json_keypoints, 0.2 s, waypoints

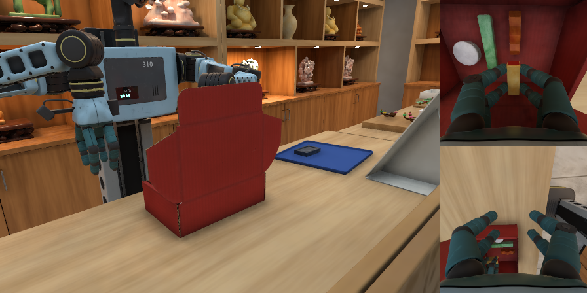R 433 -227 150, 0 0 -100, -100 0 0, 50, tips 18 -33 131, 19 33 131, -19 33 131, -19 -33 131. L 527 15 65, -1 1 -100, -3 100 1, 15, tips 18 15 131, 19 -16 131, -19 -15 131, -19 16 131. Base. Camera 1047 -365 342, -77 57 -28, 60 80 -4
{"right": {"points": [432.8, -226.5, 270.2, 467.7, -226.5, 150.2, 397.7, -226.7, 150.3], "thumb": [18.1, -33.2, 130.8], "index": [18.6, 32.9, 130.9], "middle": [-18.6, 33.0, 131.3], "ring": [-18.6, -33.0, 131.3]}, "left": {"points": [528.3, 14.0, 184.8, 526.6, 32.5, 65.0, 527.7, -2.5, 64.7], "thumb": [18.4, 15.2, 130.6], "index": [18.6, -15.9, 131.3], "middle": [-18.6, -15.2, 131.2], "ring": [-18.6, 16.1, 130.8]}, "base": [0.0, 0.0, 0.000]}

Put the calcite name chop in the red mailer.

{"right": {"points": [432.1, -226.4, 270.3, 467.3, -226.4, 150.5, 397.9, -226.6, 150.2], "index": [18.6, 32.6, 130.6], "middle": [-18.6, 33.1, 131.3], "ring": [-18.6, -33.5, 131.0]}, "left": {"points": [528.9, 16.2, 147.6, 528.7, 26.6, 27.6, 529.3, 5.9, 27.6], "thumb": [18.4, 2.2, 125.6], "index": [18.6, 5.4, 121.8], "middle": [-18.6, 5.2, 121.7], "ring": [-18.6, -3.0, 122.6]}, "base": [0.1, -0.2, 0.000]}
